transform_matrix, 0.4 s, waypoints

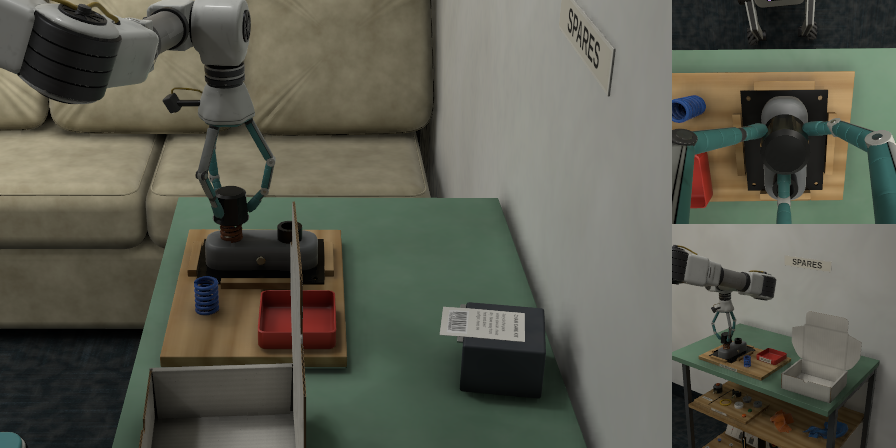R 540 -20 126, 1 0 -100, 57 82 1, 46, tips 0 -28 197, 26 15 198, -26 15 198. Base. Camera 557 -1605 862, 9 90 -44, 100 -9 1
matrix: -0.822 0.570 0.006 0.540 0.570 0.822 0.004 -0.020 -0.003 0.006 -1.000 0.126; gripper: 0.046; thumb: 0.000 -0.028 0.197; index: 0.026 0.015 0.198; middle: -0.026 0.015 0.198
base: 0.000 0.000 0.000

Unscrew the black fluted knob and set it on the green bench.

matrix: -0.897 -0.443 -0.001 0.540 -0.443 0.897 -0.001 -0.020 0.001 0.000 -1.000 0.126; gripper: 0.032; thumb: 0.000 0.004 0.186; index: -0.019 -0.011 0.177; middle: 0.020 -0.011 0.176
